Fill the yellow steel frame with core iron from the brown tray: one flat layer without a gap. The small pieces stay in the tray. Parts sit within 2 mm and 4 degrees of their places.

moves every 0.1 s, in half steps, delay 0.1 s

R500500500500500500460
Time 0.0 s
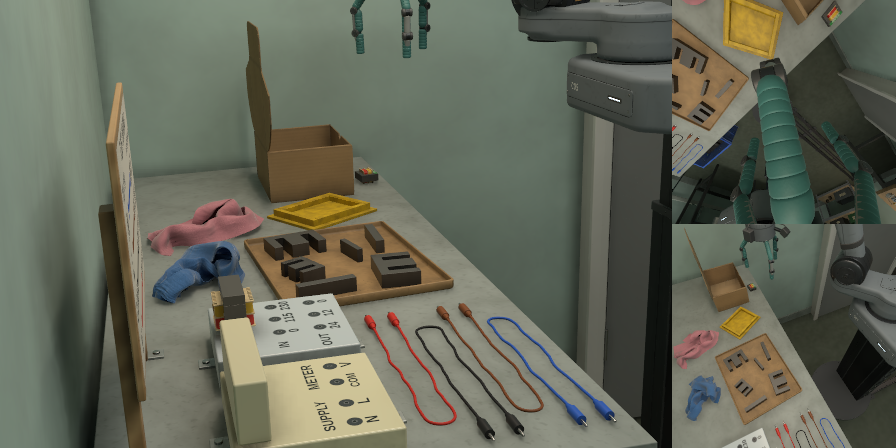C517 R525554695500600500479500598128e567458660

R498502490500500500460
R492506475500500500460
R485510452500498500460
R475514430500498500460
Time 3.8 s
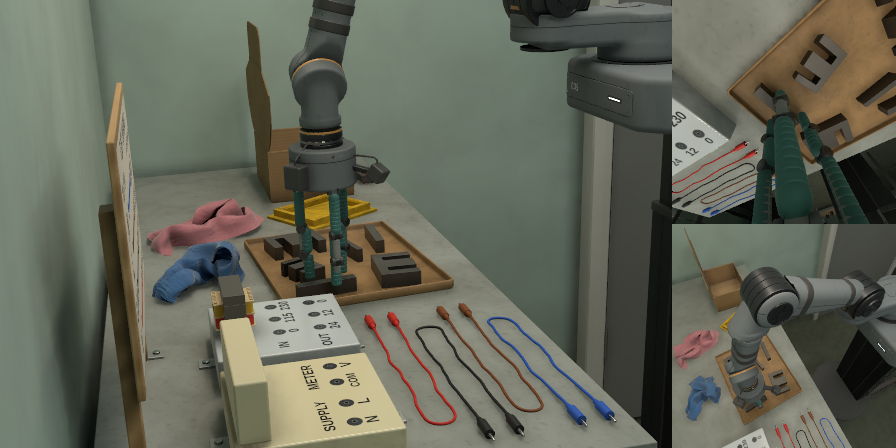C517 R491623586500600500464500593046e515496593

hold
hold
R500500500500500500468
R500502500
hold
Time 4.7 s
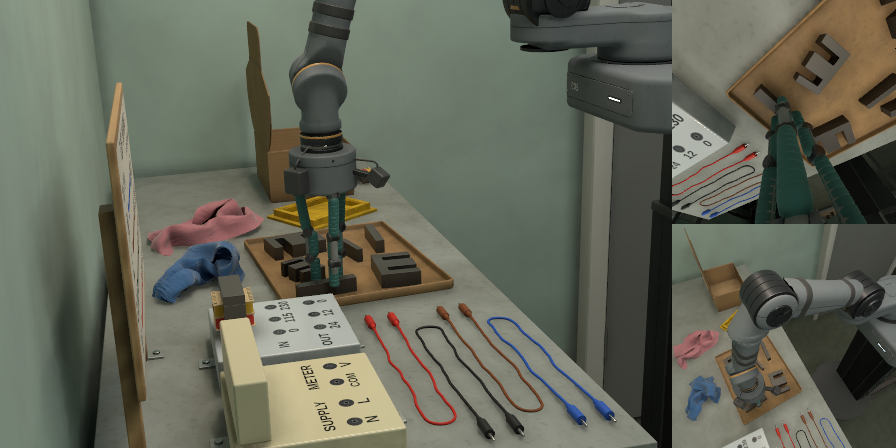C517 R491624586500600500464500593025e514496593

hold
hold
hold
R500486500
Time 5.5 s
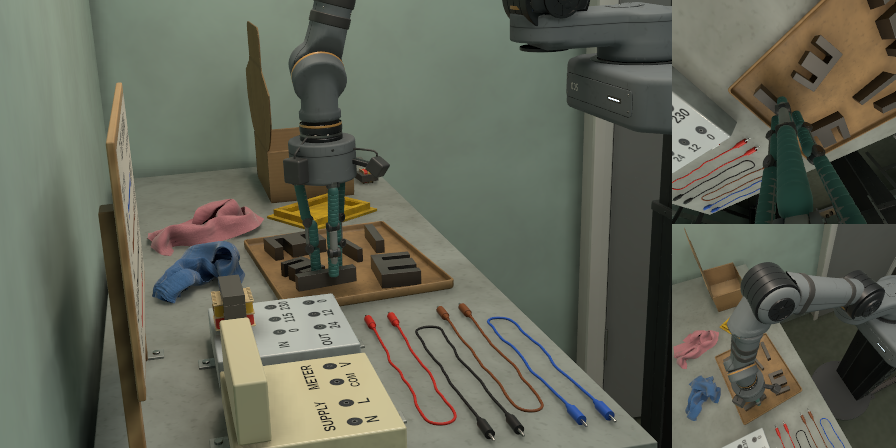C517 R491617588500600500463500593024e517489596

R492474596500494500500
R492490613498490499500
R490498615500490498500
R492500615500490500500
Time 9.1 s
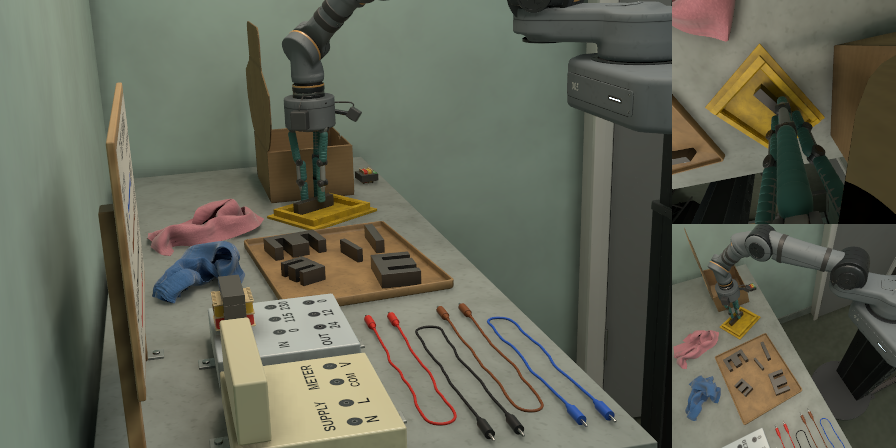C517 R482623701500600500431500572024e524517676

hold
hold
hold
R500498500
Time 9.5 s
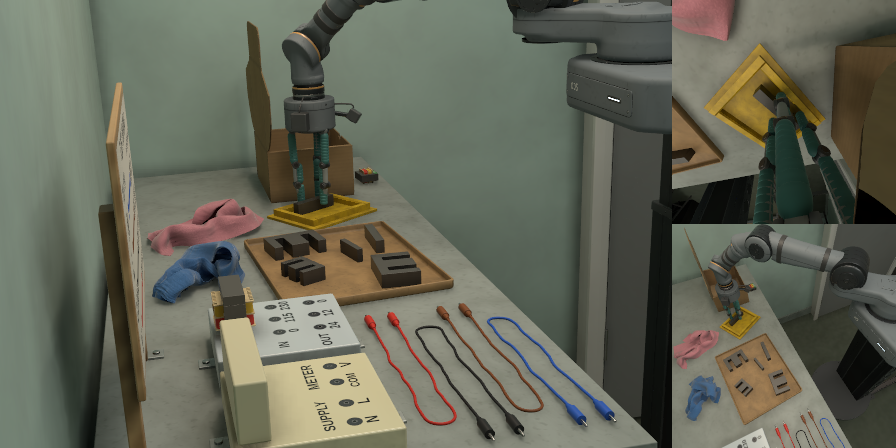C517 R482624701500600499430500572046e524517676

hold
hold
R500488500
R501474498
R509464479500492500500
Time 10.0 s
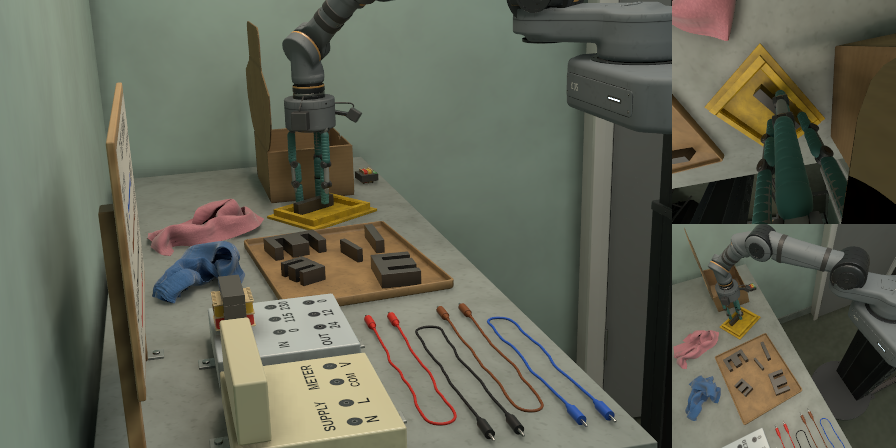C517 R481622702499600499430500572046e524515676

R519460458500484500500
R529472431500472500500
R538486409500460498500
R545496397500450498500
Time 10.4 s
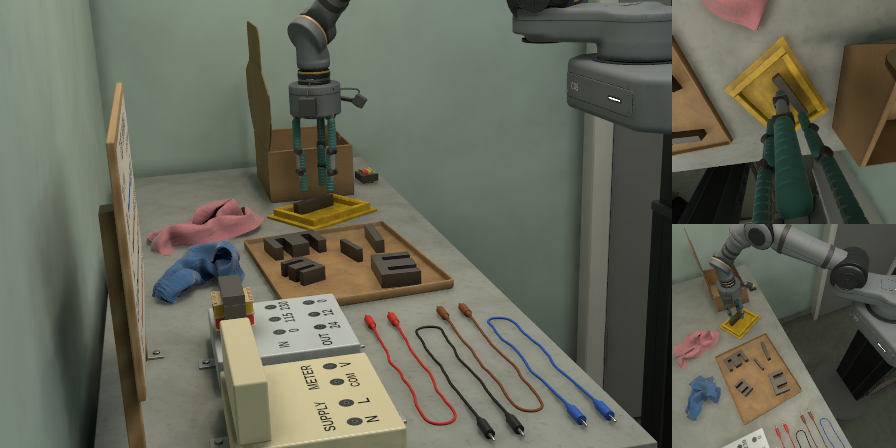C517 R487615690499600499419499559046e524499669

R549500396500444498500
R549500394500442498500
R547500396500444498500
R547500396500446498500
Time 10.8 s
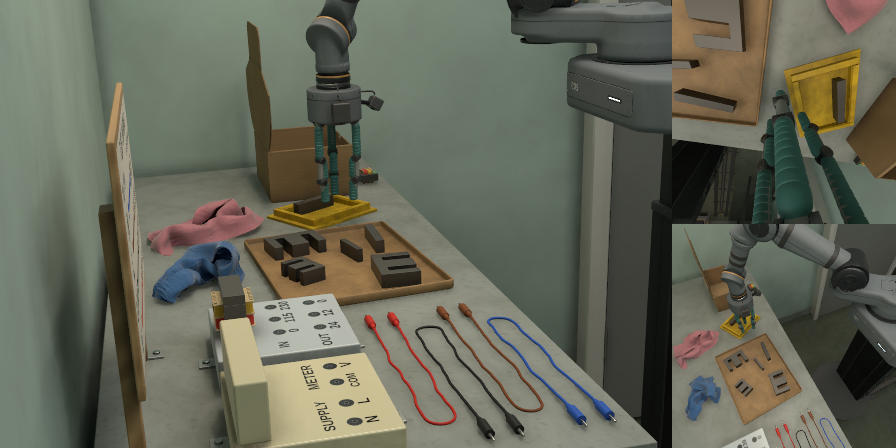C517 R495615670499600500403499526046e524490660

R546500401499450496500
R541502412499462496500
R533504431500474498500
R523504451500482498500
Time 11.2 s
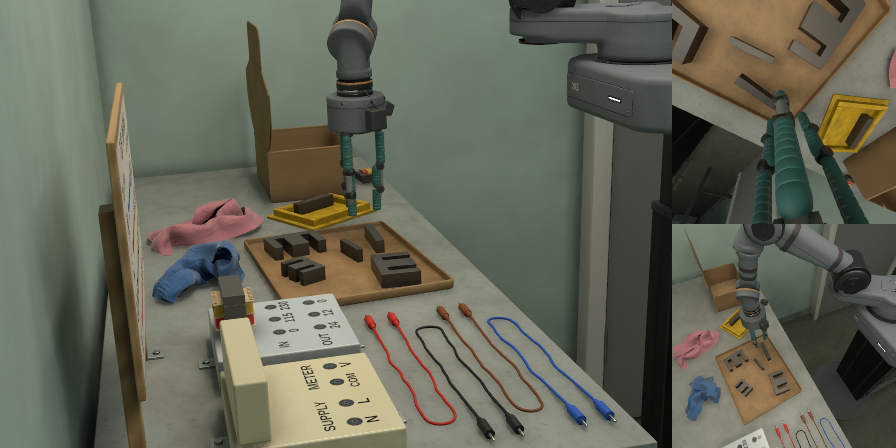C517 R505615649500600500401500490046e523485646

R513506470500490498500
R507506486
hold
R500502500
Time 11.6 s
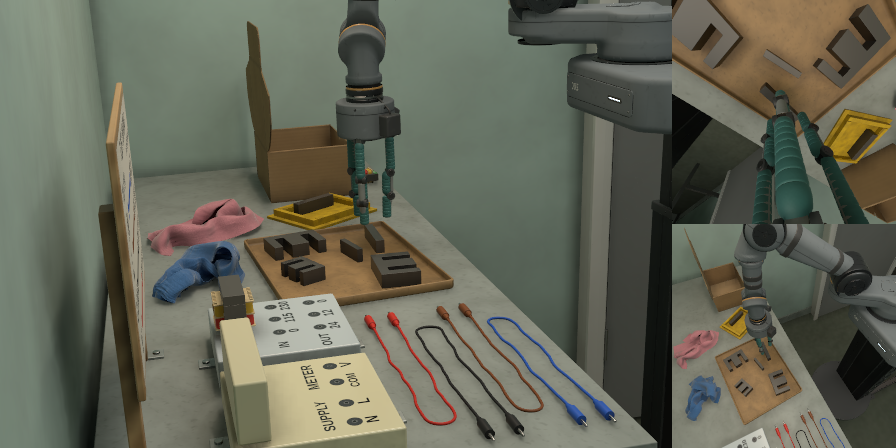C517 R509616641500600500402500481046e521485640

R500502500
hold
hold
R499516502
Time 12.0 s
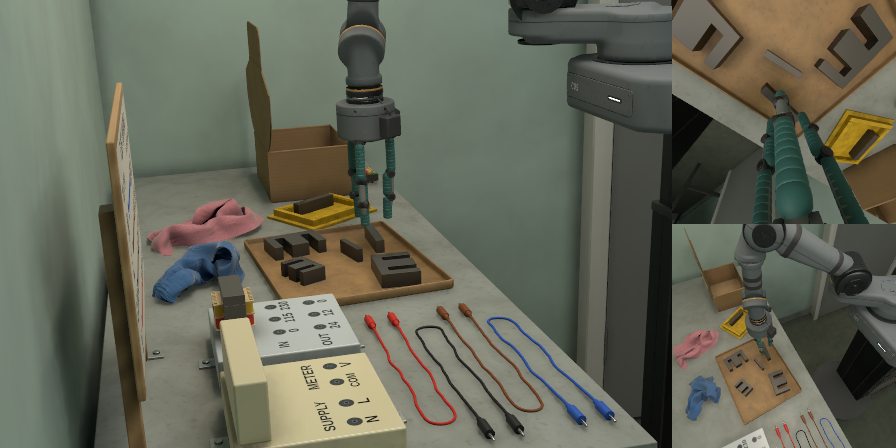C517 R509617641500600500402500481046e521485640

R499532502499500502500
R499534502
R498528500
R498520500
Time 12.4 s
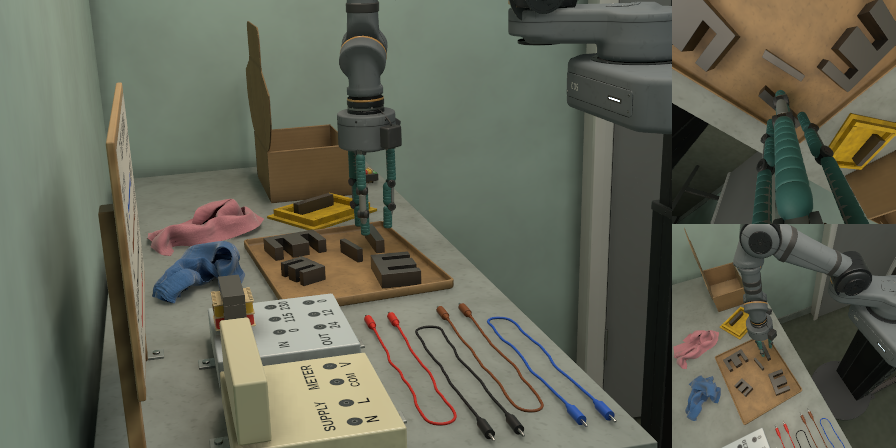C517 R508623642500600500402500481046e518491641

R500514498
Re511508504
R500502500
Re514502505
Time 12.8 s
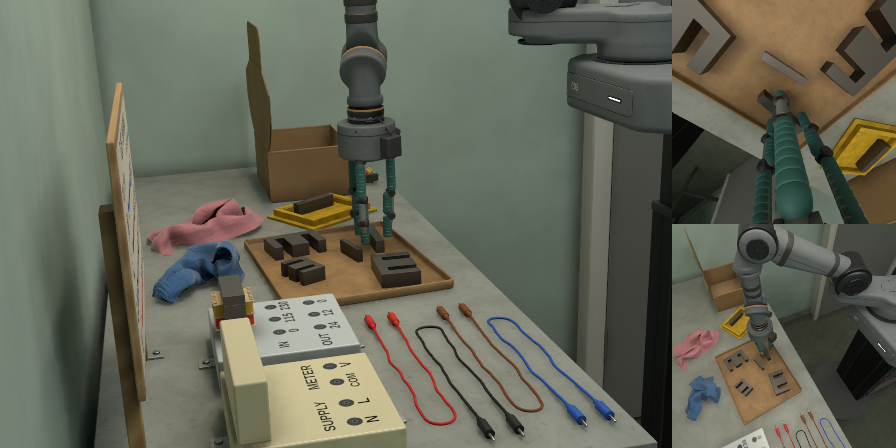C517 R508625641500600500402500481046e517493641

Re514502505
R500500500500500500500
hold
R500500500500500500468
hold
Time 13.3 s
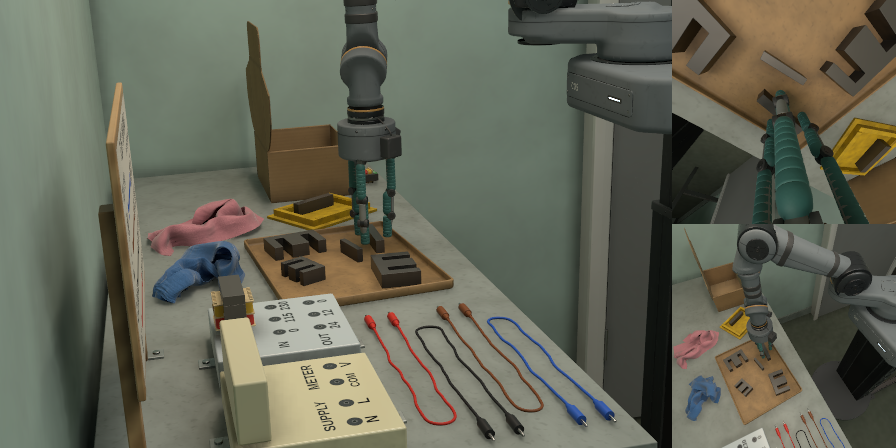C517 R508625641499600500402499481046e517493641

R498502500
hold
hold
R500500500
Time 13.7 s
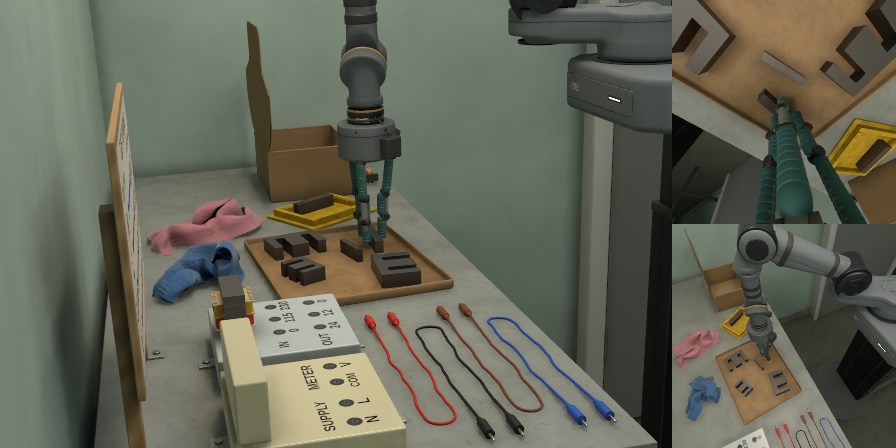C517 R508626642500600500402500481025e517493641

hold
hold
hold
hold
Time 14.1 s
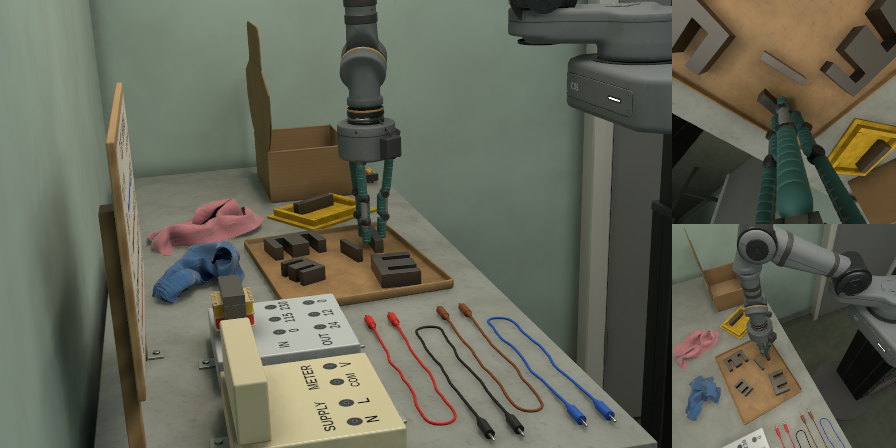C517 R508626642500600500402500481025e517493641

R500486500
R498470500500502500500
R496452511500508500500
R492440527500516500500
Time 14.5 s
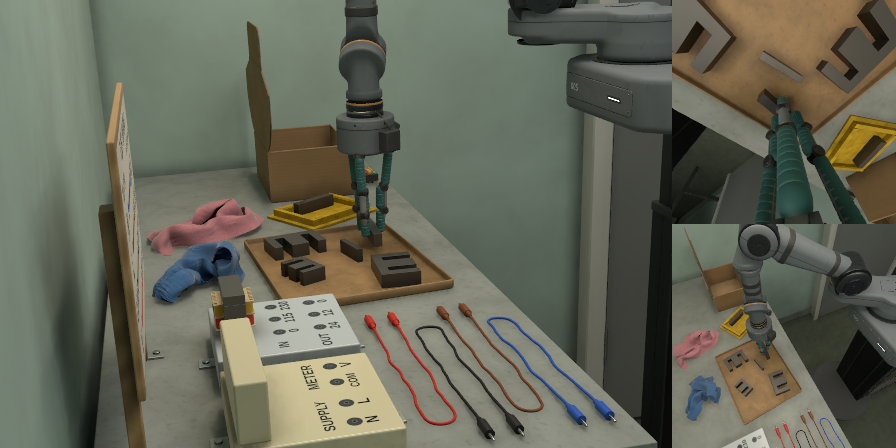C517 R508620642499600500401499484024e520488641

R479450560500534500500
R464468591500550500500
R458486607500562500500
R457494611500570502500
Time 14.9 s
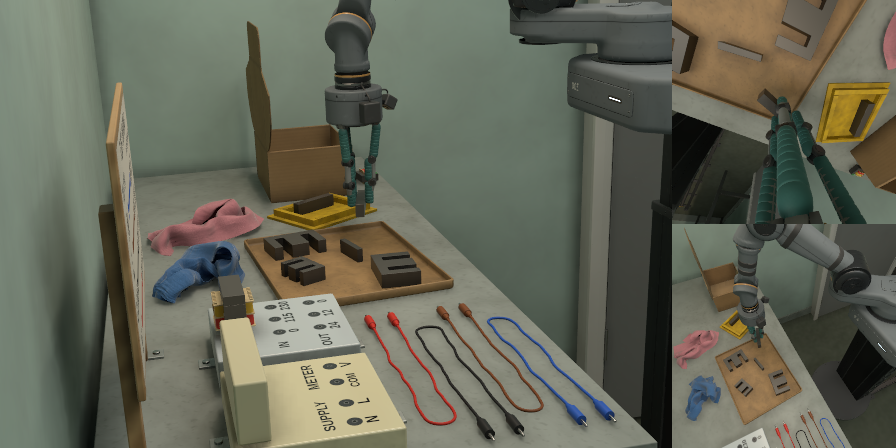C517 R501612660500600500402500518024e525485653

R456496609502570501500
R458498609502566501500
R462502598502554501500
R468504582502542501500
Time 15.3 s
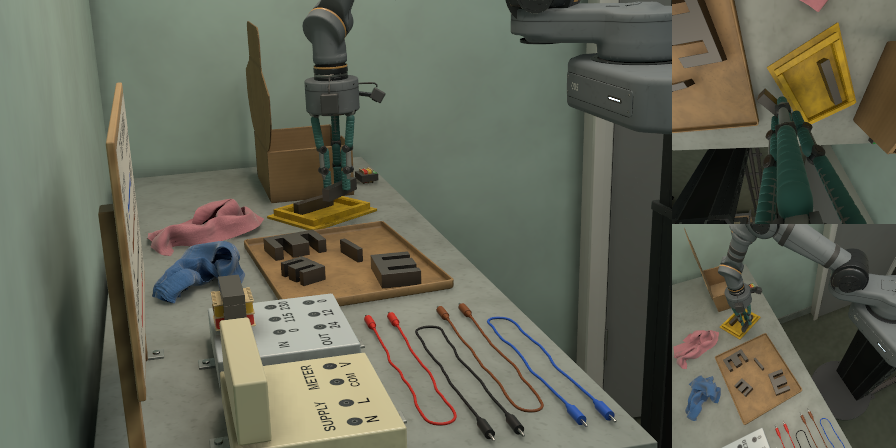C517 R492612683500600500422500563024e526493666

R476508555502526501500
R485512532500512502500
R493510514500504502500
R499506504
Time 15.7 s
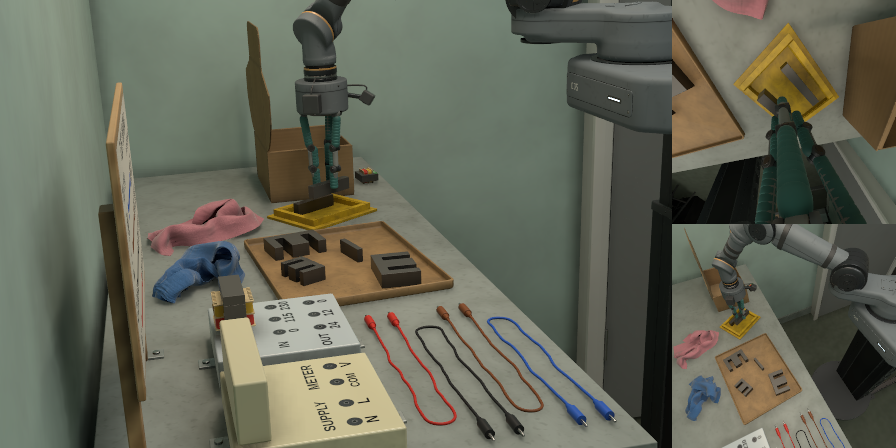C517 R488614692500600500431500572024e525499671

R500504498
hold
R500500498
hold
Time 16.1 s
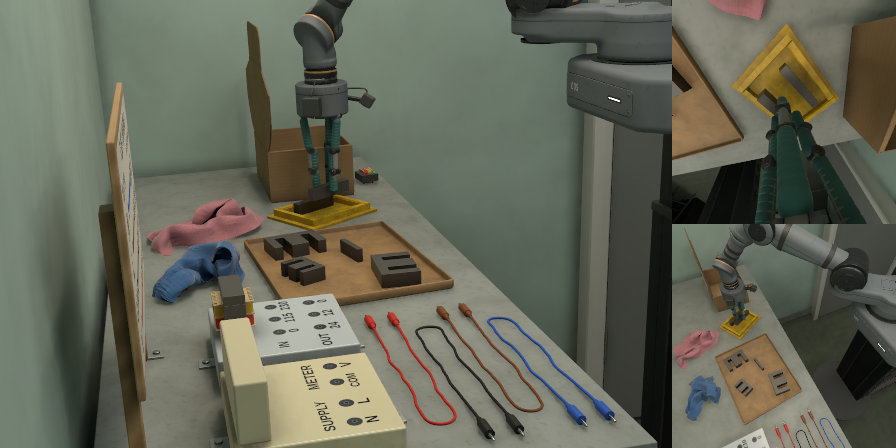C517 R488615691500600500431500572024e525500671

hold
hold
R500512500501502498500
R500528500503502497500
R498536500
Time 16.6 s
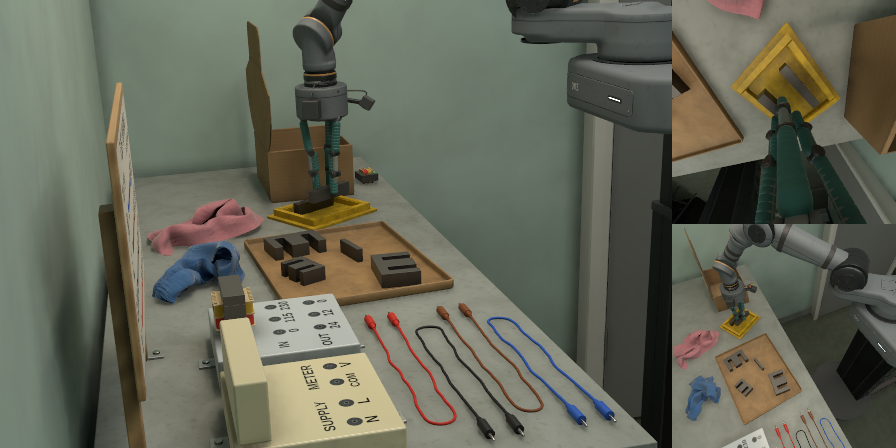C517 R488617691501600501432500573024e524501671

R498534500502500500500
R500526502
R502518501
R500508500
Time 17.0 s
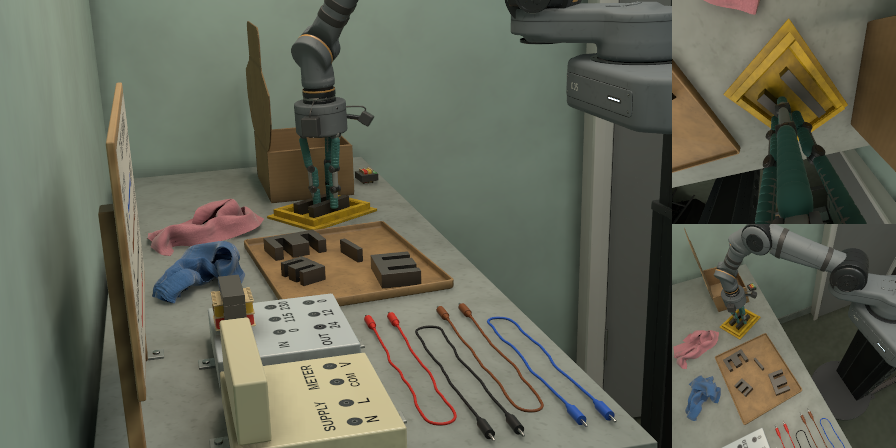C517 R488625692501600502432499573024e522507671

R500504500
R500504500
hold
hold
R500504500501500498521
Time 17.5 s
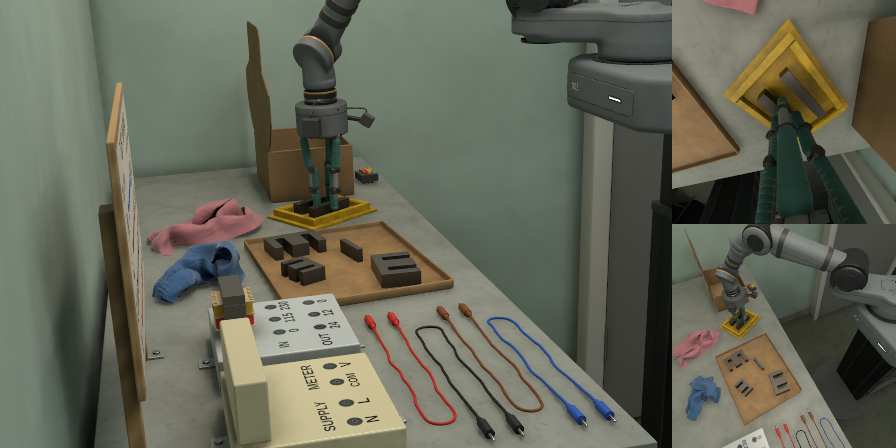C517 R488625692501600501432499573024e522508671

hold
R500504500502500500500
R500498498
R501492498
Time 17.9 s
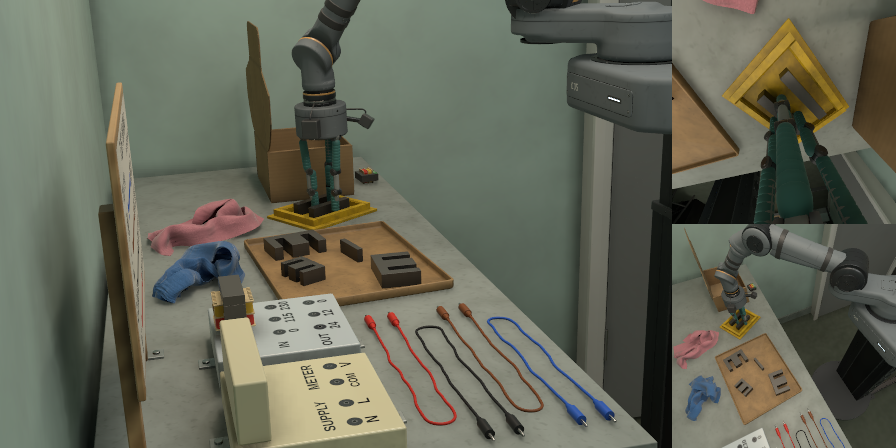C517 R488625692501600502432499573039e522508671

R501484498
R502478500
R500478500
R500486500
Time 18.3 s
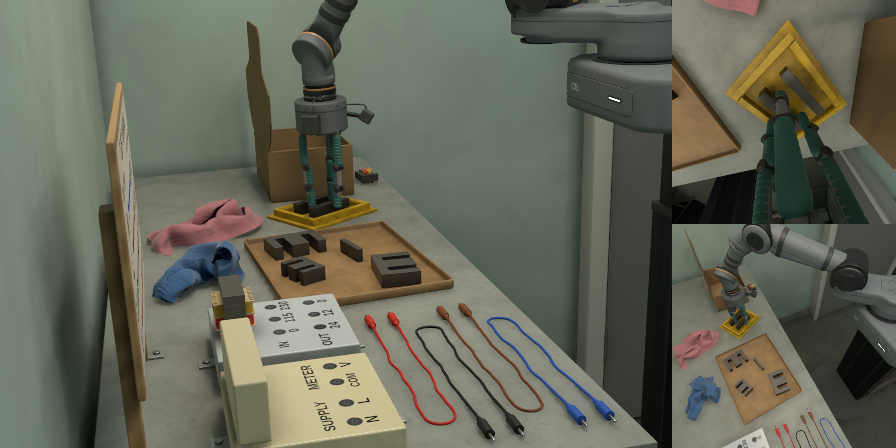C517 R488622691501600502432499573045e523504670

R500496500
hold
hold
R499486496500502500540
R496472484500504500540
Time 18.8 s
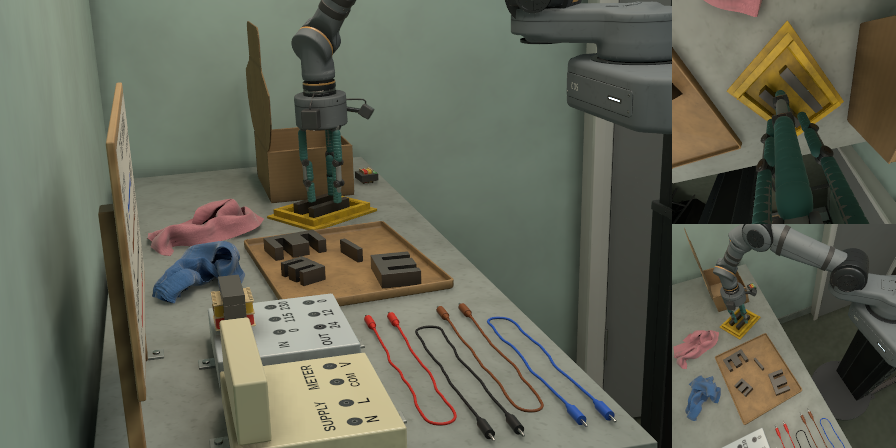C517 R488620691501600502432499573046e523503670

R492466459500506498540
R488468431498510499540
R483476403498514499540
R479486386498518499540
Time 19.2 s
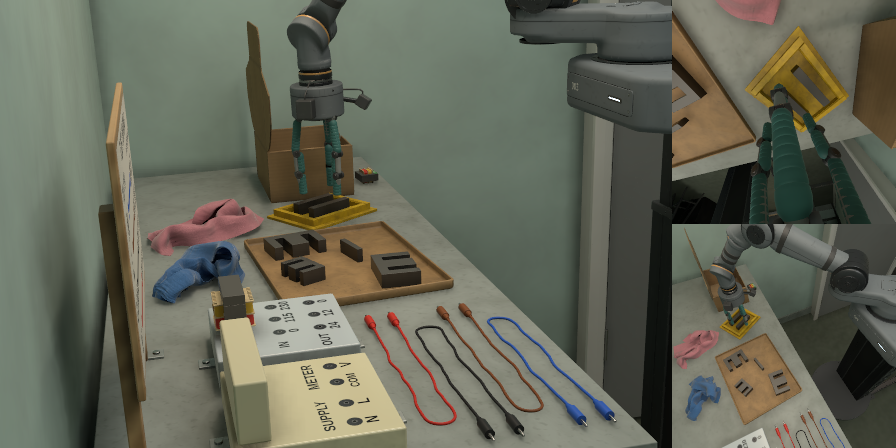C517 R486613680501600501437500577073e521496661

R477494378496520499540
R477500378496522499540
R478502380496522499532
R478504382496520499500
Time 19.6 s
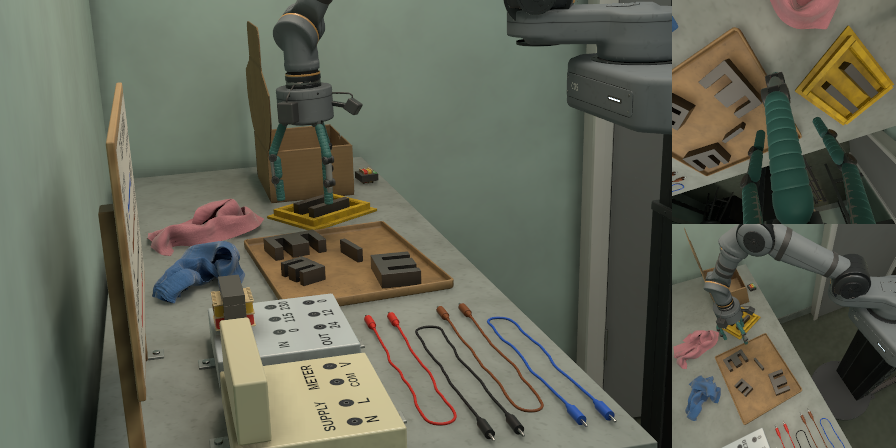C517 R482612657502600499448502585105e518493648

R479510396496516501500
R484518417498512500500
R491526447498508500500
R494528473498504500500
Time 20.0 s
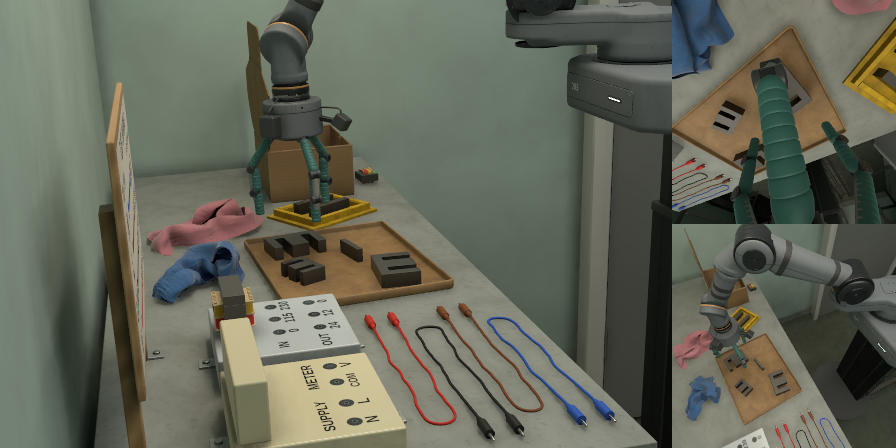C517 R478614634502600497460504591128e514495632

R496518493
R500508498
hold
hold
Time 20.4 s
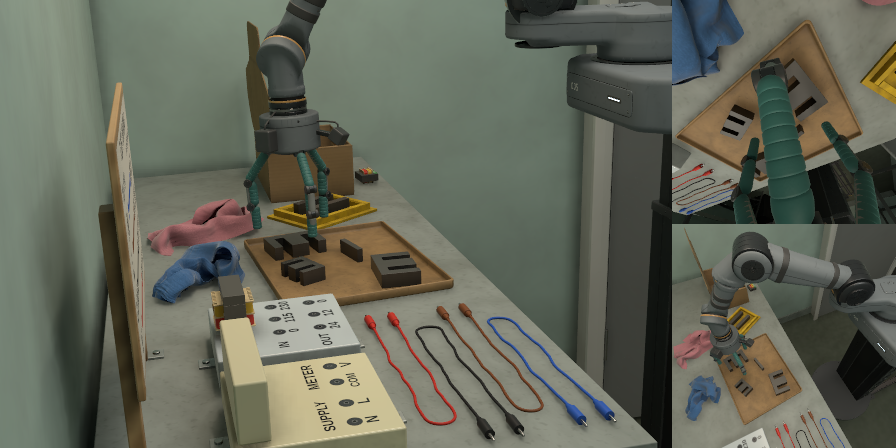C517 R477619630502600496461504592128e512498630

hold
R501512504
R501524506
R501528504498498500500
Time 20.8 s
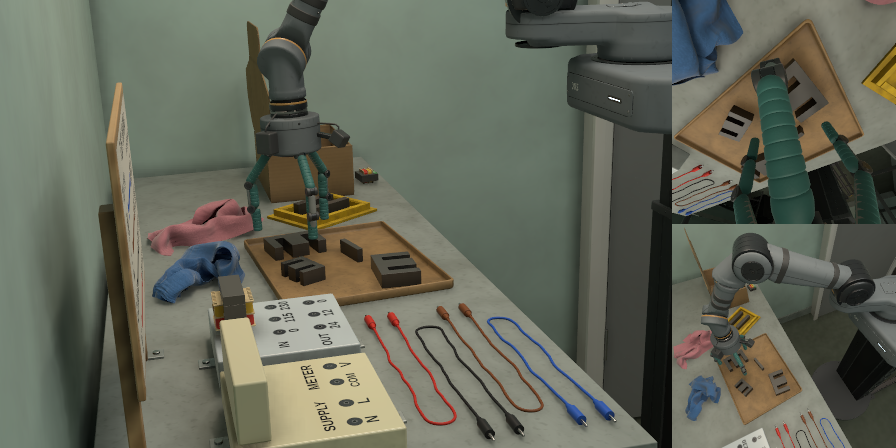C517 R478620631502600496461505592128e512499630

R500524502
R502520500500500500500
R500514500
R500508500
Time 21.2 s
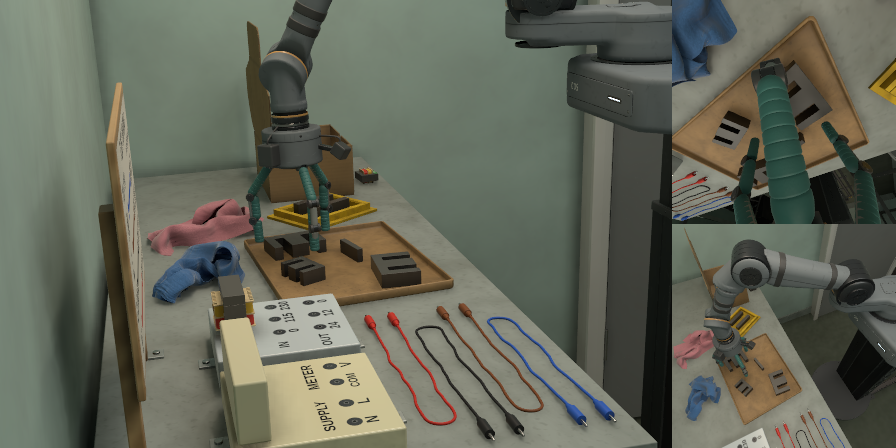C517 R478625631502600495461505592128e510503631

hold
hold
hold
R500500500500500500473
R500502500
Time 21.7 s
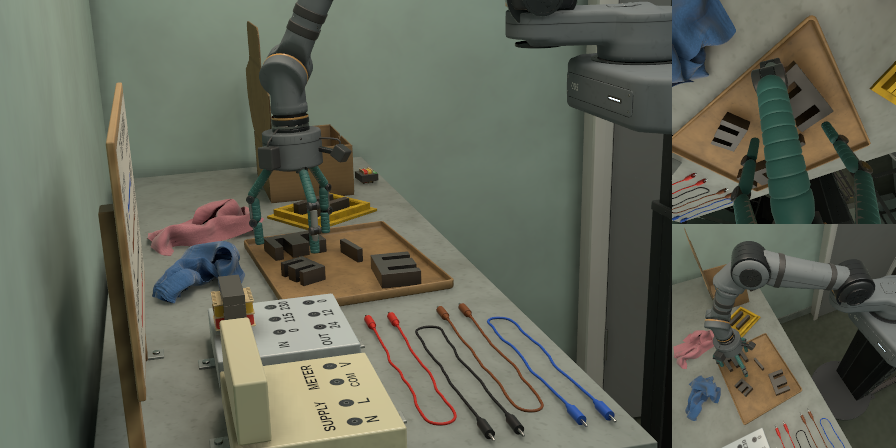C517 R478626631502600495461505592128e510504631

hold
hold
hold
hold
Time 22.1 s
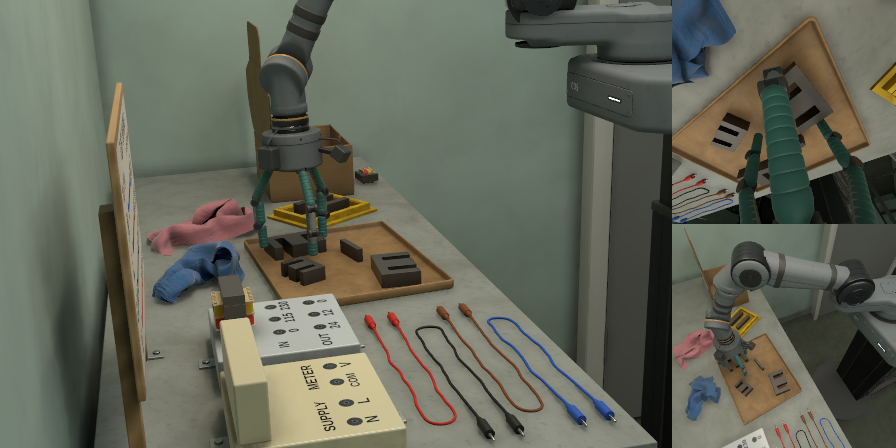C517 R477626631502600495461505592112e510504631

hold
hold
hold
hold
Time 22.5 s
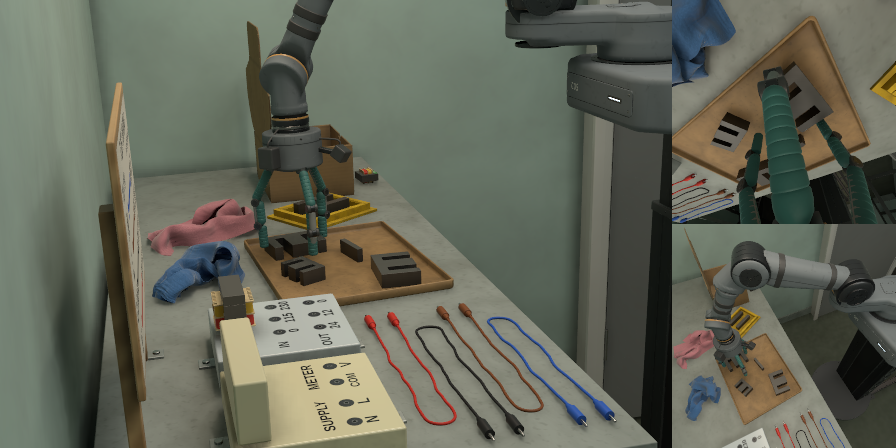C517 R478626631501600495461505592111e510504631

hold
hold
hold
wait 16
R498488500
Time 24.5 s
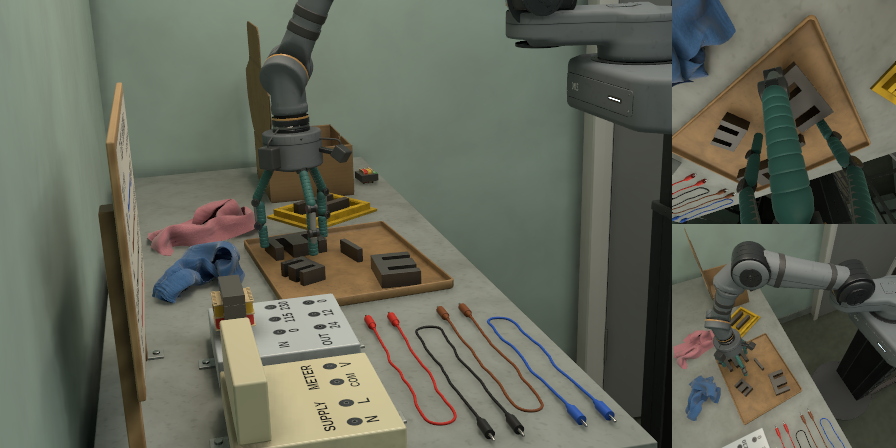C517 R478626631502600495461505592111e510504631

R498472500
R498448511500506500500
R506436527502516500500
R511444563502532501500
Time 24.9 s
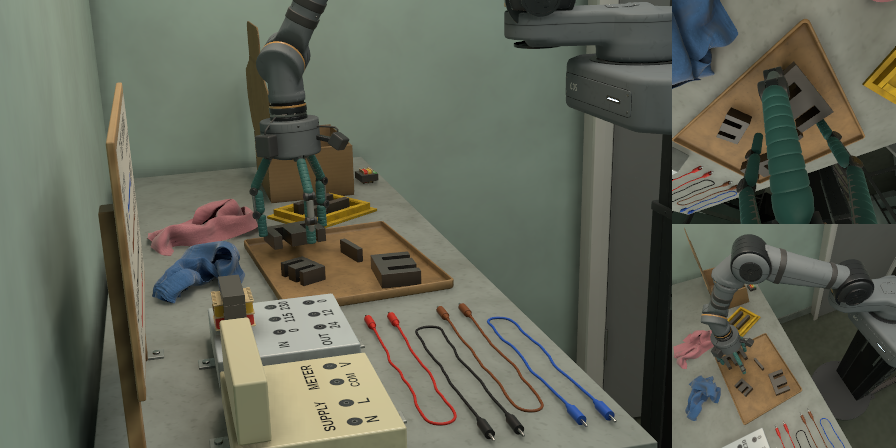C517 R477619632502600494464506593111e511500632

R514464591500546502500
R514480612500558502500
R515490616502566500500
R515494616502570500500
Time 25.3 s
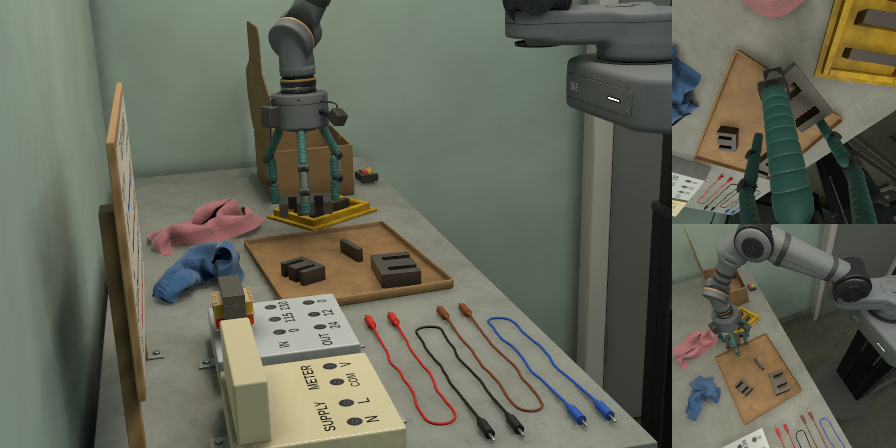C517 R480613653500600494501506600111e516494644

R514494612504570501500
R517494613504568501500
R516494611504562501500
R513498600502550501500
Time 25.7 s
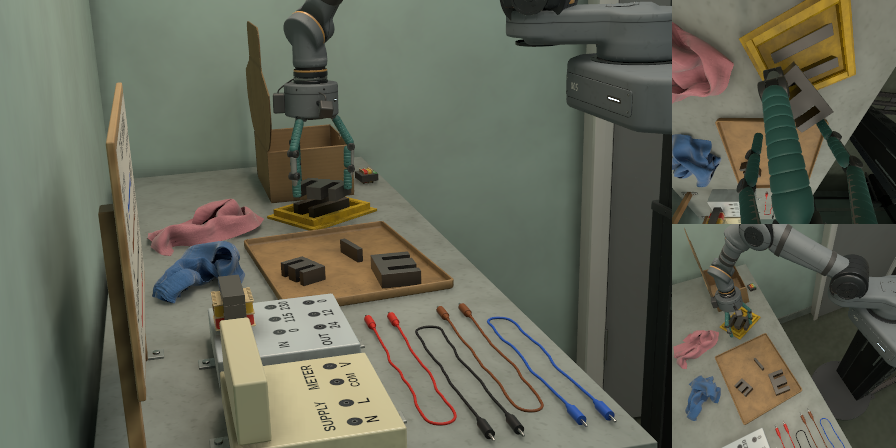C517 R484613678497600495552506585111e521497660

R511500582502536501500
R507504556502524500500
R504506532504512499500
R503506514504504499500
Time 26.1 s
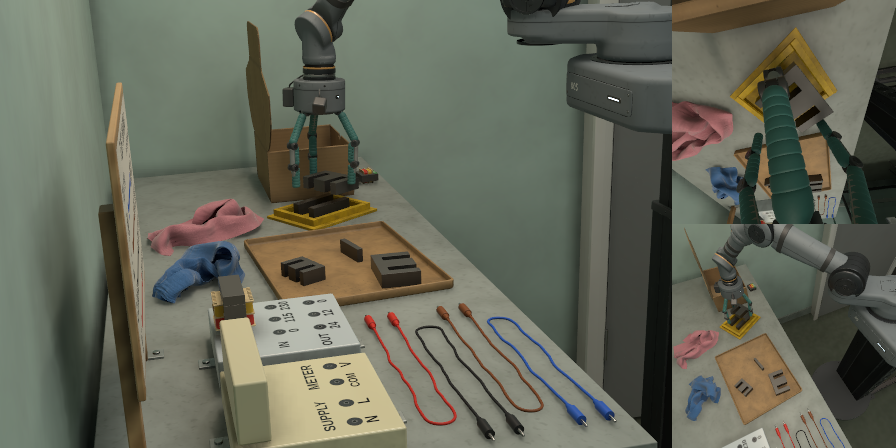C517 R485615695496600496572506569111e525503672

R501504504
hold
R502498500
hold
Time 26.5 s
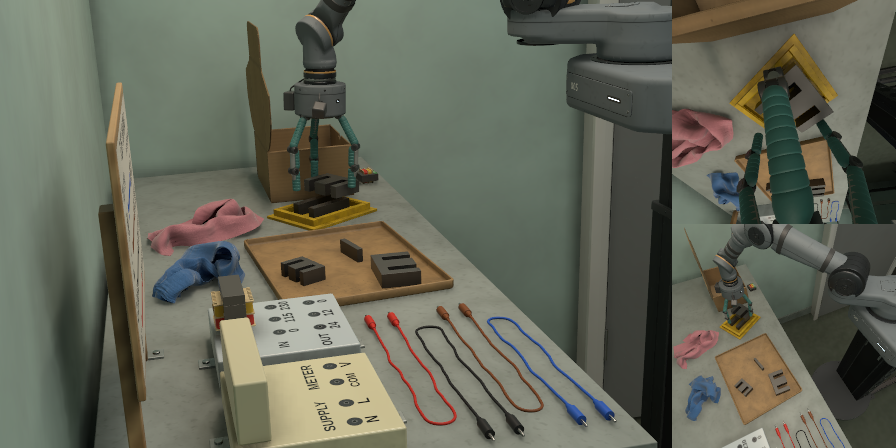C517 R485616696495600497573506569111e525504673

R501496498
hold
hold
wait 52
R502496501501500498500
